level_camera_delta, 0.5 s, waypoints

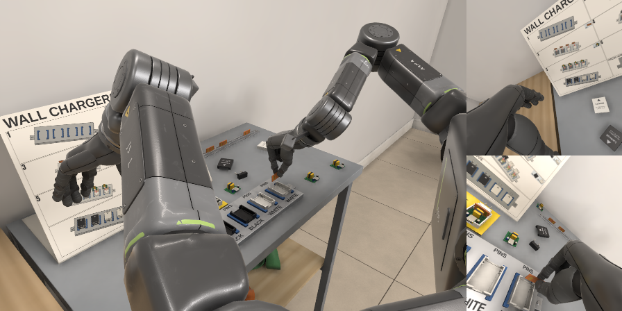R 128 458 762, 1 99 13, -66 -9 74, 0, tips 15 39 124, 17 52 126, 6 45 66, -10 41 59, -22 41 54. L -174 316 424, 0 100 0, 91 0 -42, 96, tips 15 12 123, 21 -106 124, 4 -106 125, -13 -107 122, -28 -104 102. Base. Camera 525, 1 48 88, 100 -3 0

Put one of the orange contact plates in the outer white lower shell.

R501516500504498502501t502506498i501495498m500500500r500500500l501499500 L500500500
